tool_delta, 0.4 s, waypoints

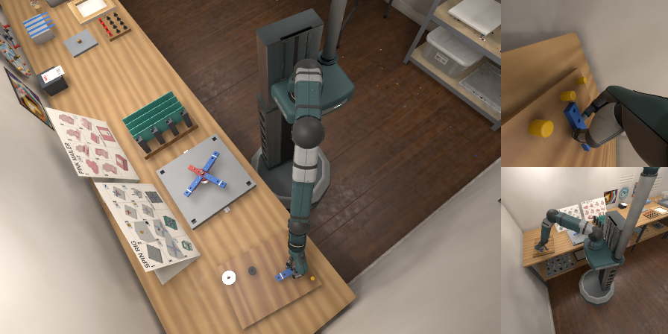R 62 1267 126, -44 87 -22, 45 0 -89, 9, tips 15 30 124, 15 63 126, 7 44 66. Base. Camera 2100, -7 90 42, 100 8 0

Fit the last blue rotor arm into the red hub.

R486500476500500500491t501507498i501493498m500500498 B500500500
